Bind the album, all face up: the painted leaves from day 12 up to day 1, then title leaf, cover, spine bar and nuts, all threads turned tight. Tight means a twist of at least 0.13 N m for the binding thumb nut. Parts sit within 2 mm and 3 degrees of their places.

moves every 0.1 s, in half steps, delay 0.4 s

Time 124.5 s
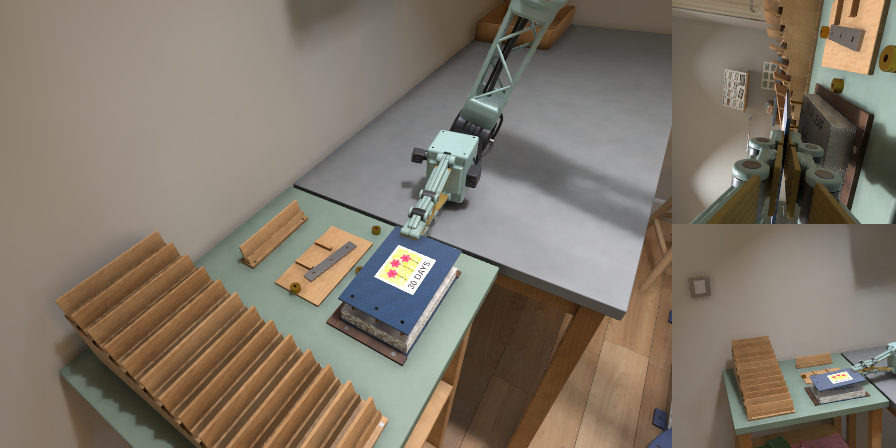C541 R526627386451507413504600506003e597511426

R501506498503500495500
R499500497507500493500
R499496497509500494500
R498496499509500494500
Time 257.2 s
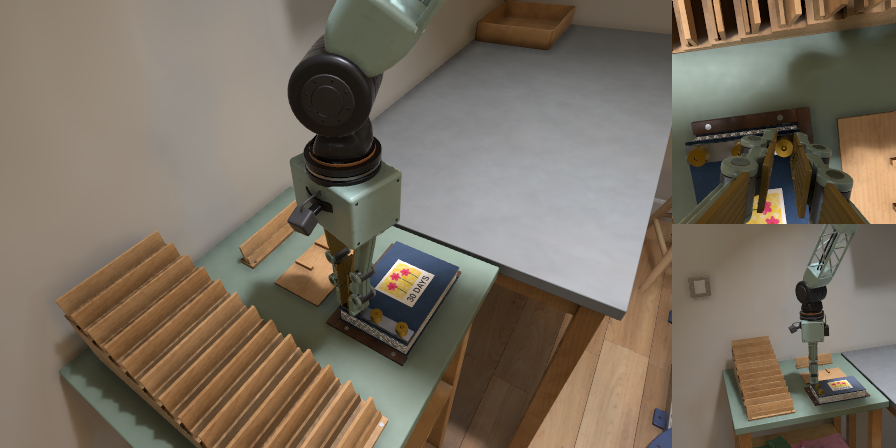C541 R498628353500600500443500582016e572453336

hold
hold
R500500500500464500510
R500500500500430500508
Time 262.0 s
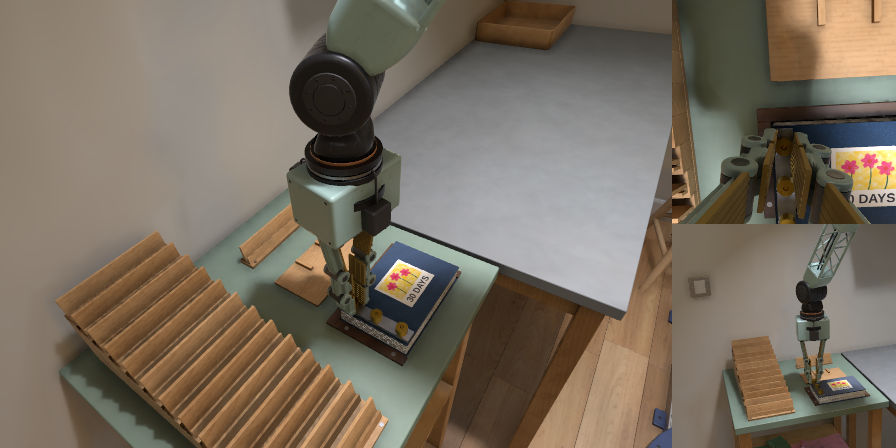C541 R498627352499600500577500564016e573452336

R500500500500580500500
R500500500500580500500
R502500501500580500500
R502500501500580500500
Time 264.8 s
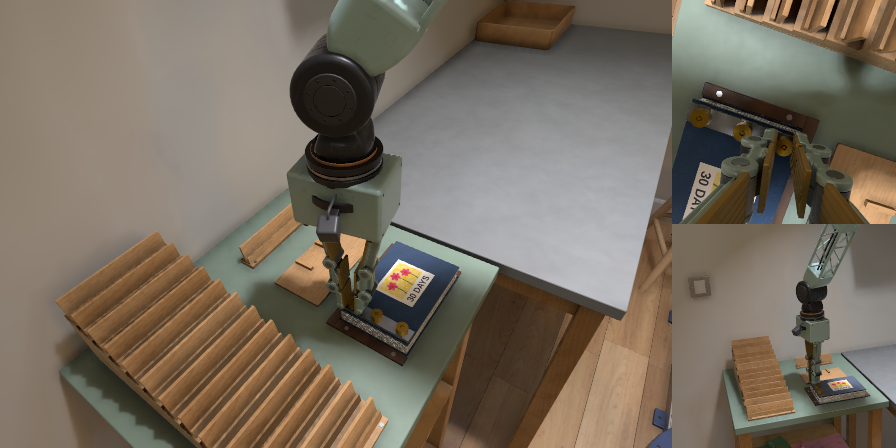C541 R498627353499600500412499548016e573452336

R500502500500580500500
R498502499498564499500
R500500500498534499500
hold
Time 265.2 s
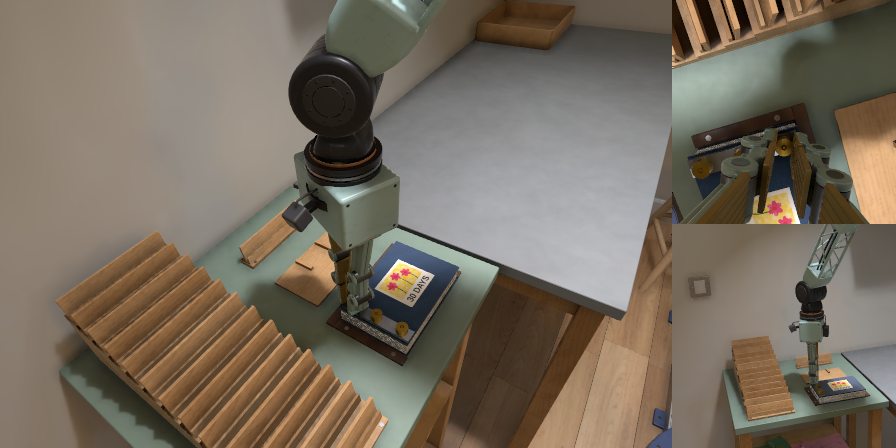C541 R498627353500600500456500590016e572452336

hold
R500500500500466500510
R500500500500432500509
R500500500500420500500
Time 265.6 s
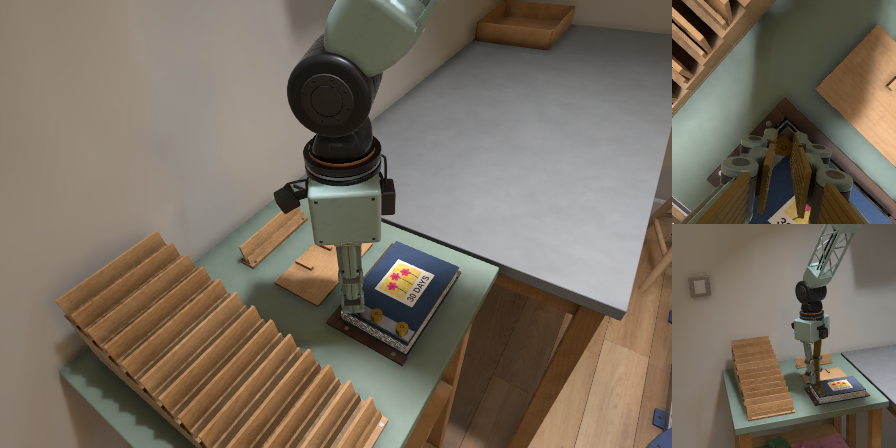C541 R498627353500600500500500600016e572453336

R500500500500420500500
R500500500500420500500
R500500500500420500500
R500500500500420500500
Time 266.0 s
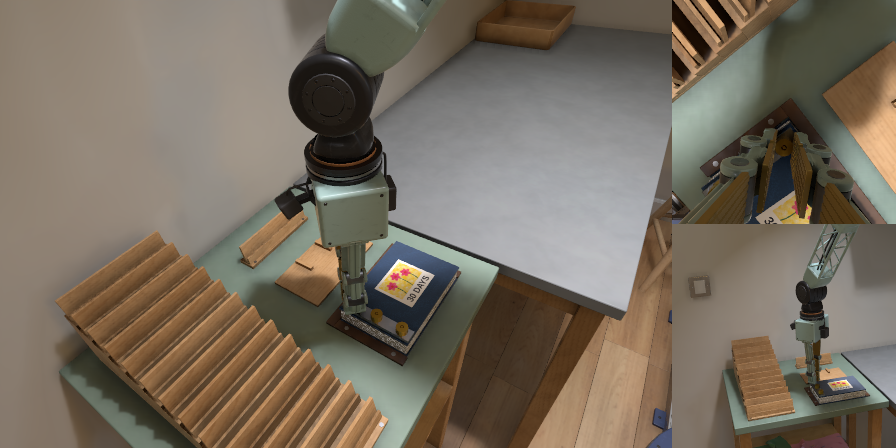C541 R498627352500600500476500597022e572452336

R500500500500420500500
R500500500500422500500
R500500500500420500500
R500500500500420500500
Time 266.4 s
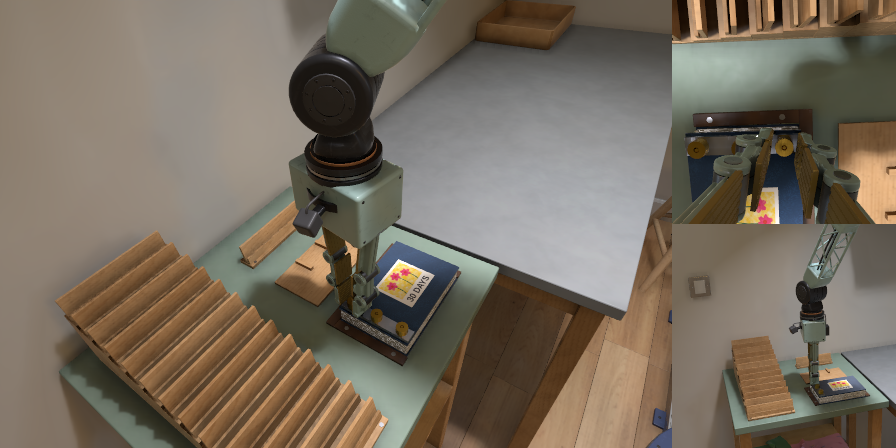C541 R498627352500600500419500559025e572452336

R500500500500422500500
R500500500500422500500
R500500500500420500500
R500500500500420500500
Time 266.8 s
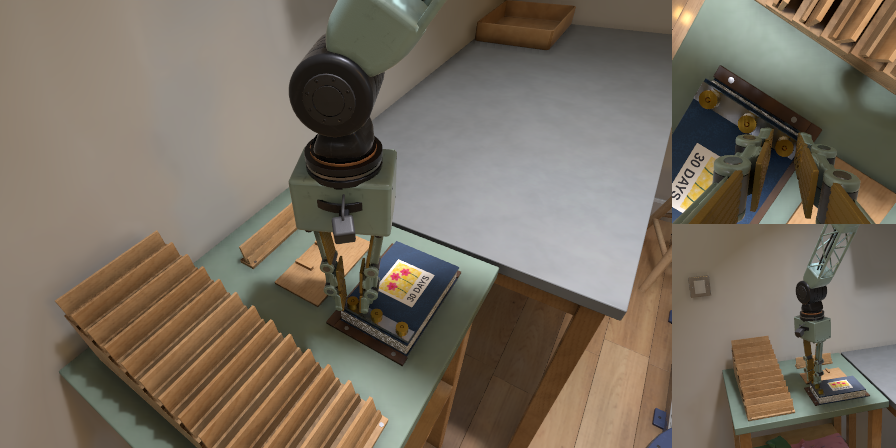C541 R498627352500600500400500503025e572452336

R500500500500420500500
R500500500500420500500
R500500500500420500500
R500502500502420501500
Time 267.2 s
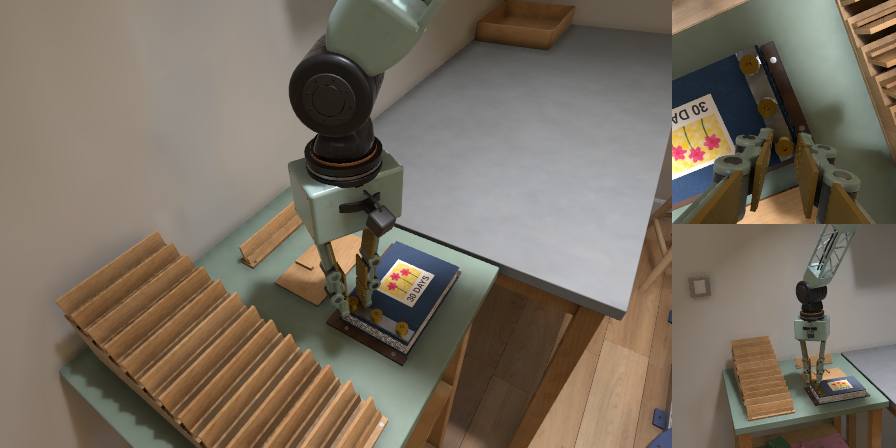C541 R498627352500600500412500452025e572452336

R500502500502420501500
R500500500500420500500
R500498500500422500500
R500500500500422500500
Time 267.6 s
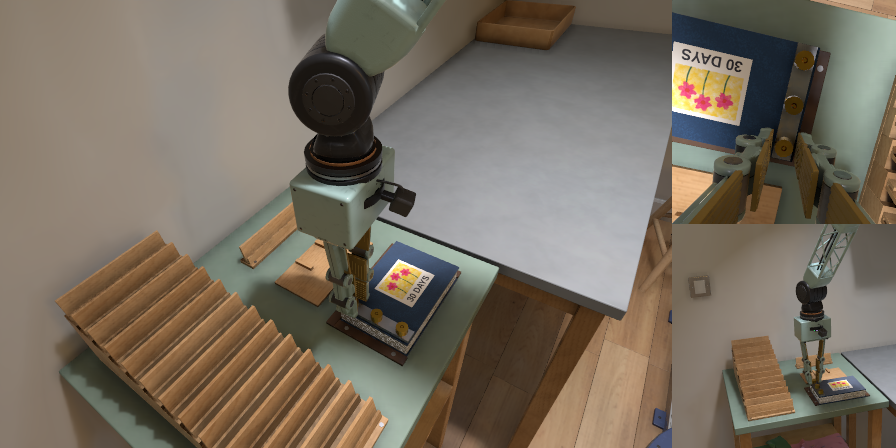C541 R498627352500600500456500410025e572452336

R500500500500420500500
R500500500500420500500
R500500500500420500500
R500500500500420500500
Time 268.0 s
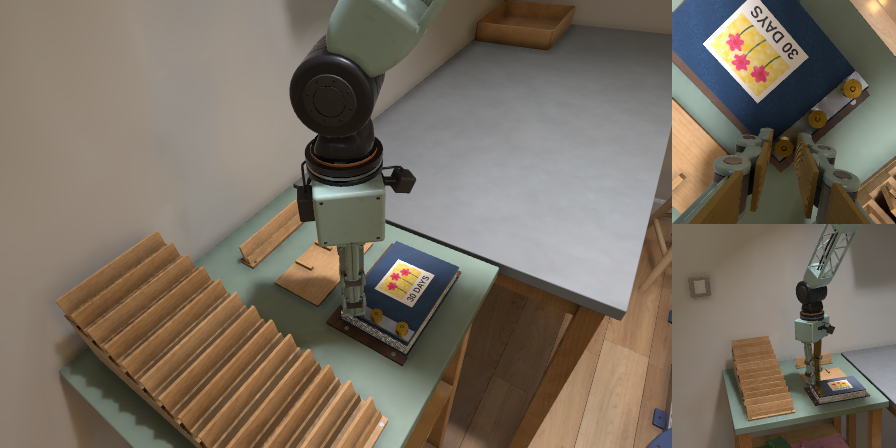C541 R498628353499600500515500401025e572452336

R500500500500420500500
R500500500502422501500
R500500500502420501500
R500500500501420498500
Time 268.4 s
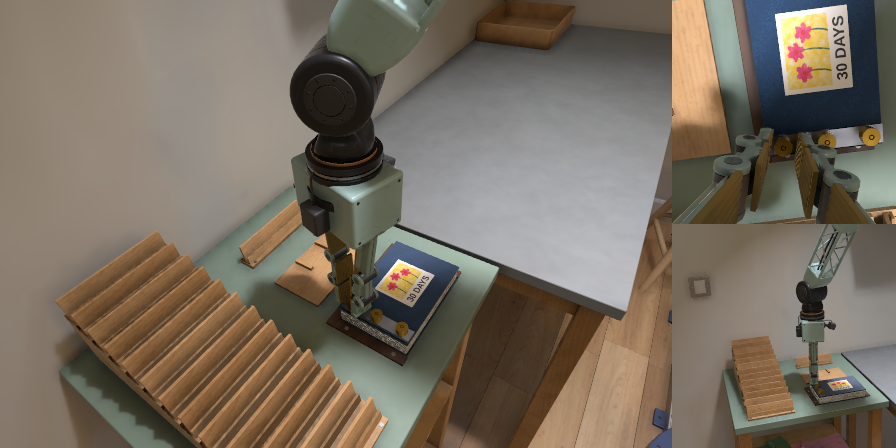C541 R498627352500600500569500428025e572452336

R500500500500422500500
R500500500500422500500
R500500500500420500500
R498500499500428500475
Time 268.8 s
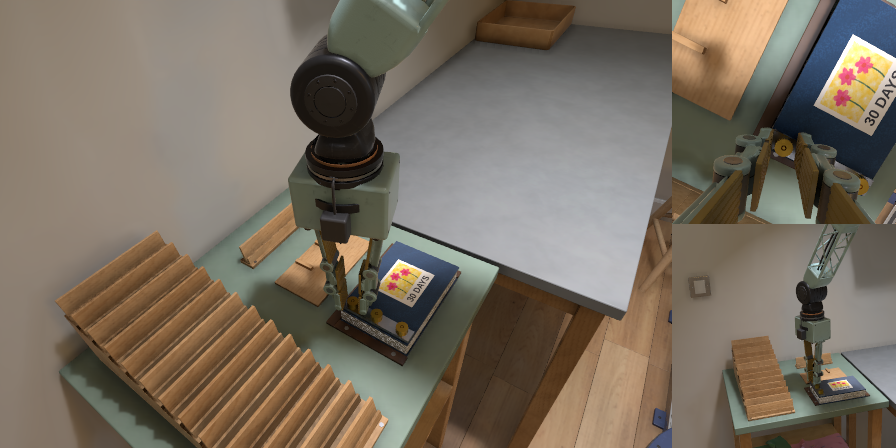C541 R498628352499600500598501480025e572452336

R500500500500482500500
R500500500500544500500
R500500500500576500500
R500500500500582500500
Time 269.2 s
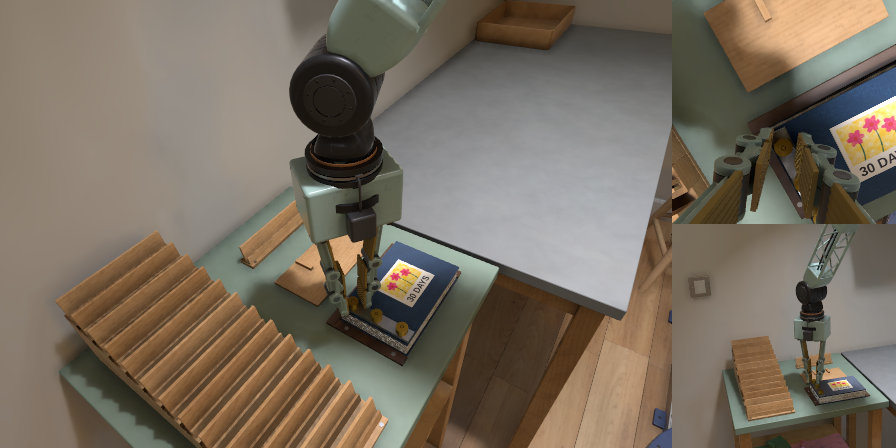C541 R498627352500600500592500540025e572452336

R500500500500582500500
R500500500500582500500
R500500500500582500500
R500500500500582500500
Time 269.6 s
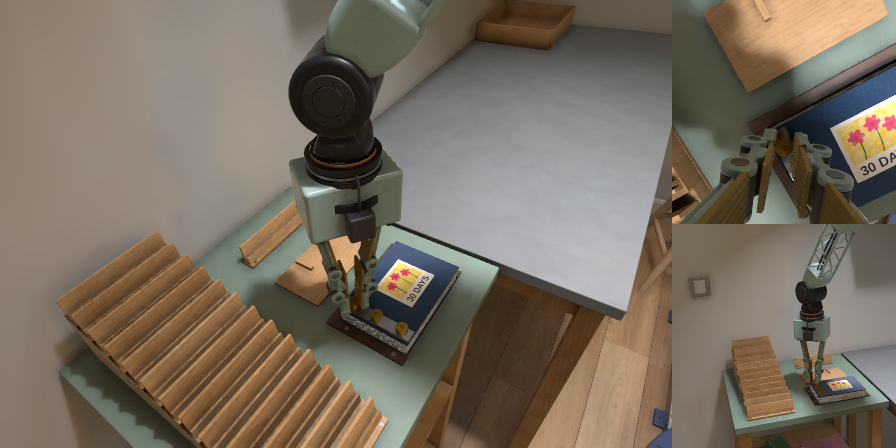C541 R498628352500600500597500524017e572452336

R500500500500580500500
R500500500500580500500
R500500500500580500500
R500500500500582500500
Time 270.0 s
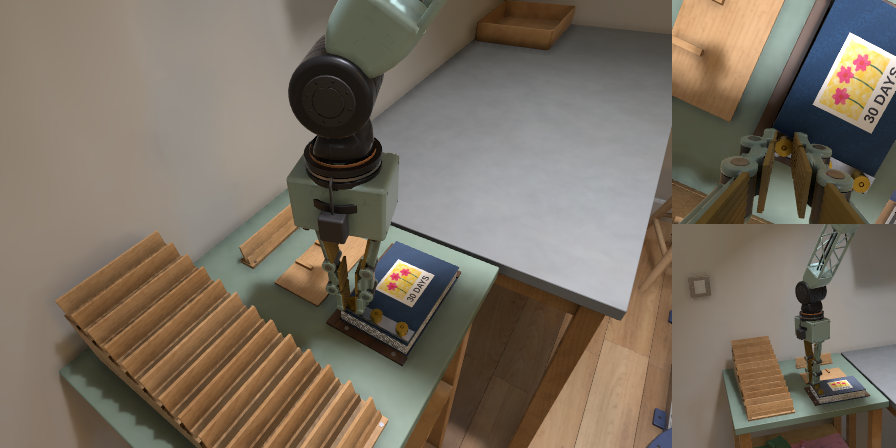C541 R498628352500600500593500463017e572453336

R500500500499580502500
R500500500499580502500
R500500500500582500500
R500500500499582497500
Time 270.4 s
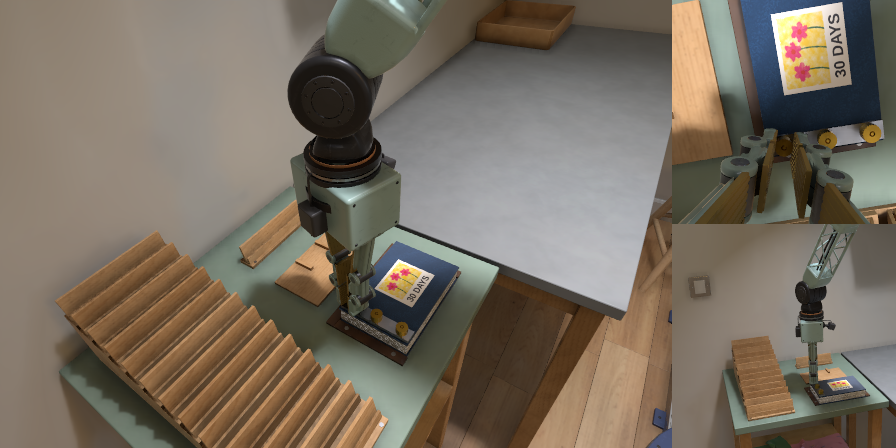C541 R498628352500600500554500416017e572453336

R500500500498580499500
R500500500499580502500
R500500500501580503500
R500500500500582500500
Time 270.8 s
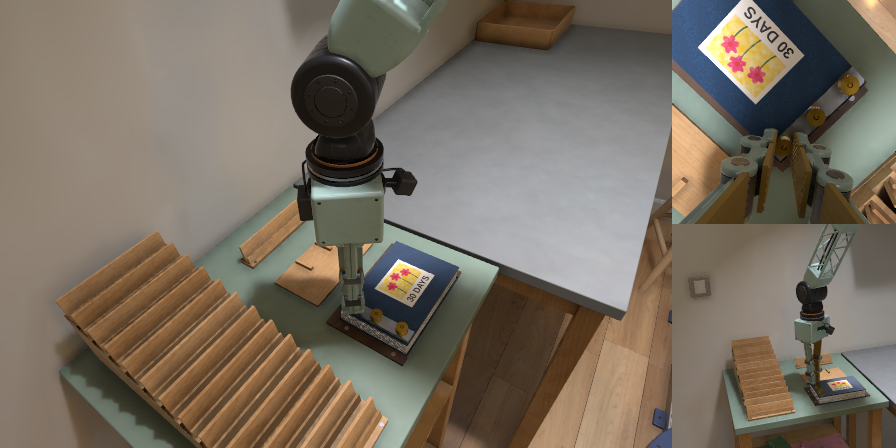C541 R498628352499600500495500400017e572452336

R500500500498582499500
R500498500498582499500
R500498500500582500500
R500500500500580500500
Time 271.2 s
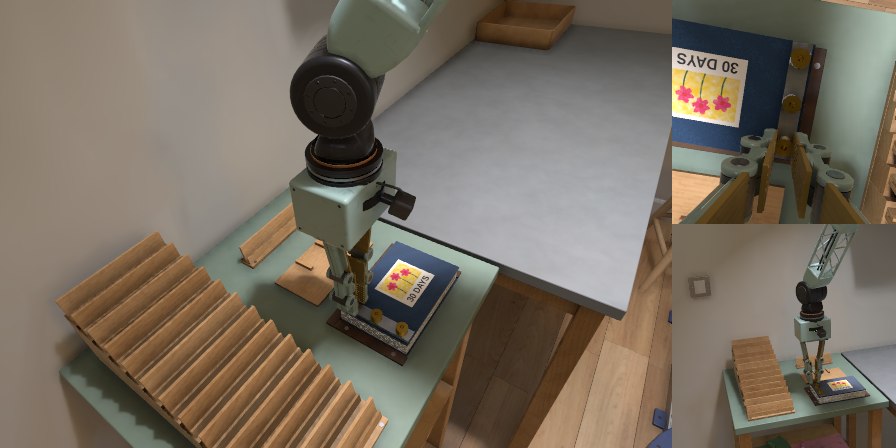C541 R498628352499600501439500421017e572452336

R500500500500582500500
R500498500499582502500
R500498500499582502500
R500498500500584500500
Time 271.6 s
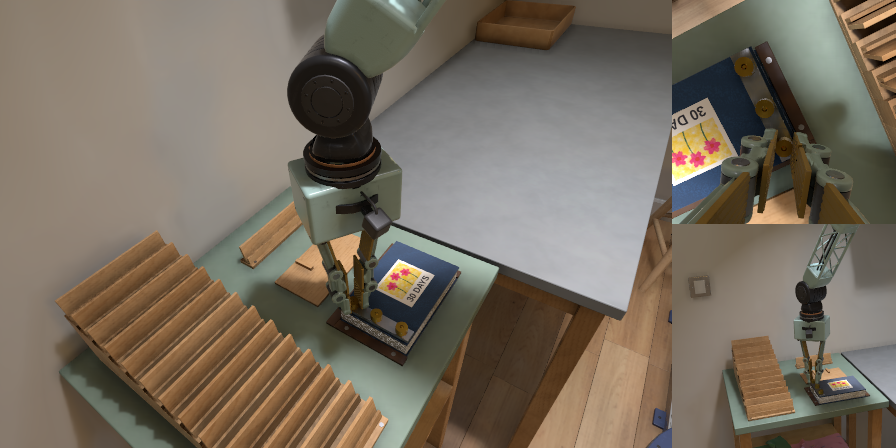C541 R498628353500600500404500471016e572453336

R500498500501584498500
R500500500500582500500
R500500500501582503500
R500500500500582500500
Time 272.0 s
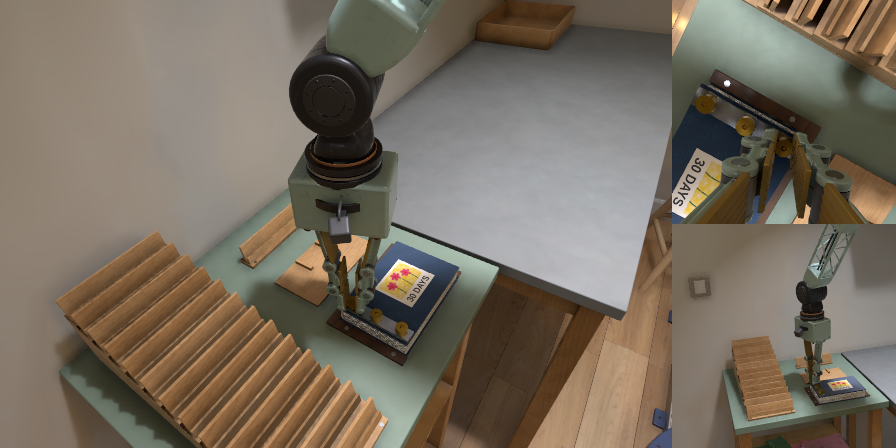C541 R498628352499600500405499531016e572452336

R500500500498582499500
R500500500500574500500
R501500498502546501500
hold
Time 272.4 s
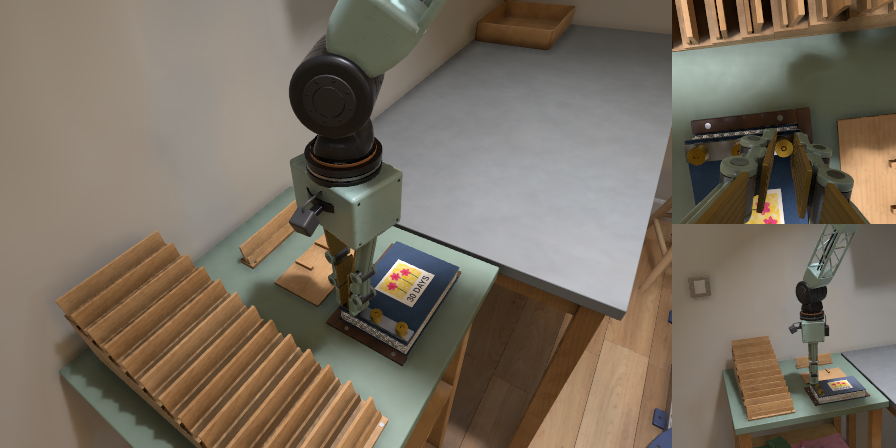C541 R498628353499600500441499581017e572452336

hold
R500500500498504499500
R502498501498520499500
R500498500500534500500
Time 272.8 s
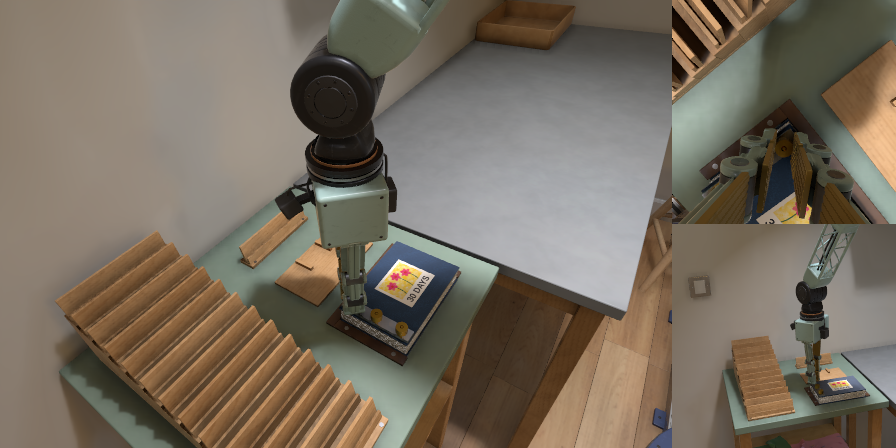C541 R498628352499600501487499599017e572452335

R500498500500526500500
hold
R500500500500502500500
hold
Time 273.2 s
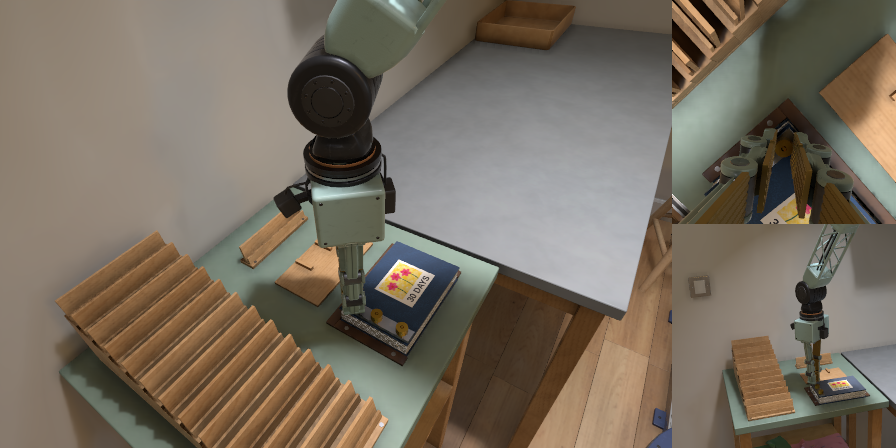C541 R498628353500600500493500600017e572453336

hold
R500498500500500500510
hold
hold
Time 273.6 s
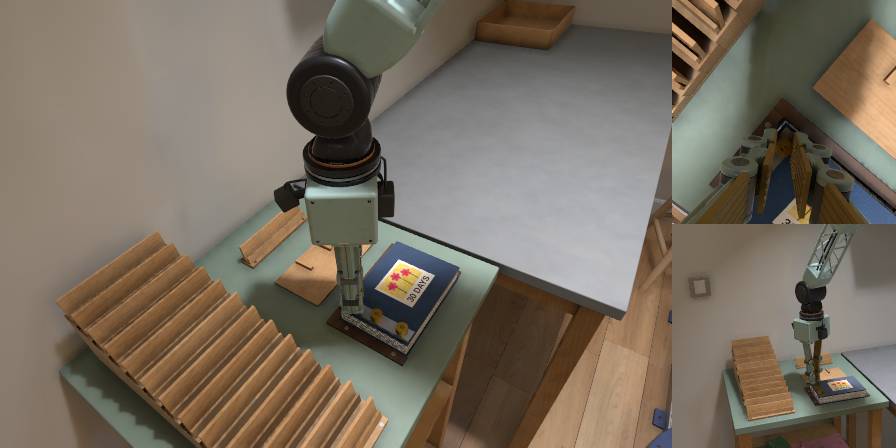C541 R498628353500600500505500600016e572453336

hold
hold
hold
R501482498
